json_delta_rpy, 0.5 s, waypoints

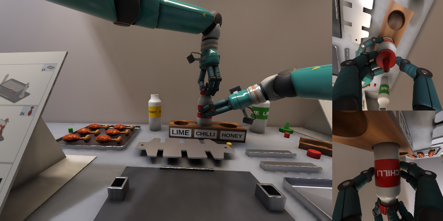R 620 184 103, 2 90 -43, -100 3 1, 49, tips 0 -35 145, 12 32 147, -12 32 147. L 626 192 181, 0 -1 -100, 69 72 -1, 34, tips 0 24 145, 12 -28 146, -12 -26 146. Base. Head 37 11. Camera 180 56 190, 79 59 -19, 60 -80 0

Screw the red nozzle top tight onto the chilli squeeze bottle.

{"right": {"position": {"x": -0.1, "y": -0.3, "z": -0.3}, "rotation": {"roll": 0.0, "pitch": 0.2, "yaw": 0.1}, "grip": 0.27, "thumb": {"thumb_x": 0.0, "thumb_y": 25.9, "thumb_z": -7.7}, "index": {"index_x": 0.0, "index_y": -20.5, "index_z": -4.9}, "middle": {"middle_x": 0.0, "middle_y": -20.5, "middle_z": -5.0}}, "left": {"position": {"x": -0.4, "y": -2.4, "z": -0.5}, "rotation": {"roll": 0.2, "pitch": -0.2, "yaw": -68.5}, "grip": 0.15, "thumb": {"thumb_x": 0.0, "thumb_y": -15.1, "thumb_z": -5.0}, "index": {"index_x": 0.0, "index_y": 13.0, "index_z": -3.0}, "middle": {"middle_x": 0.0, "middle_y": 13.2, "middle_z": -3.8}}, "base": {"forward": -0.1, "left": 0.1, "turn_left": 0.0}}
